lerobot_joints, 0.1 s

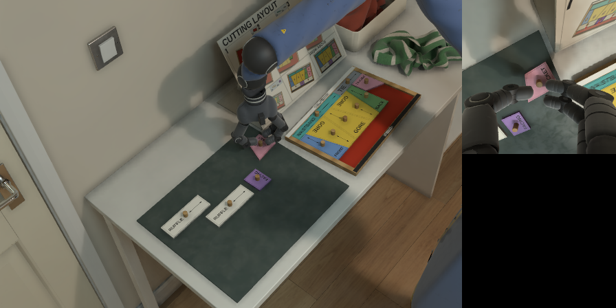R joints 120 14 -114 101 -71 25 -64, 731 28 35, 0 -4 -100, -52 -86 3, 18, tips 0 -21 159, 15 20 160, -15 19 160. Torso joints 443. Camera -47 860 1313, 48 -44 -76, -75 -66 -9
{"j1.pos": 119.8, "j2.pos": 14.4, "j3.pos": -113.7, "j4.pos": 101.2, "j5.pos": -71.5, "j6.pos": 25.0, "j7.pos": -64.5, "grip.pos": 12, "thumb_x.pos": 0.0, "thumb_y.pos": -21.1, "thumb_z.pos": 158.8, "index_x.pos": 15.2, "index_y.pos": 20.0, "index_z.pos": 160.4, "middle_x.pos": -15.2, "middle_y.pos": 19.1, "middle_z.pos": 159.9, "t1.pos": 442.7}

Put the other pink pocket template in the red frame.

{"j1.pos": 119.6, "j2.pos": 14.4, "j3.pos": -113.8, "j4.pos": 101.3, "j5.pos": -71.3, "j6.pos": 24.7, "j7.pos": -64.5, "grip.pos": 7, "thumb_x.pos": 0.0, "thumb_y.pos": -15.1, "thumb_z.pos": 158.8, "index_x.pos": 15.2, "index_y.pos": 15.0, "index_z.pos": 160.4, "middle_x.pos": -15.2, "middle_y.pos": 14.1, "middle_z.pos": 159.9, "t1.pos": 442.6}
